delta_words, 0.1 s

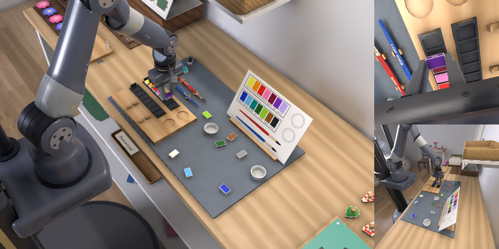R -80 994 980, 0 100 0, -80 0 -61, 29. Base. Camera 1056, -1 76 65, 100 1 0

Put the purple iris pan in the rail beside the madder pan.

R down 1 tipaway 0 close 6 B500500500
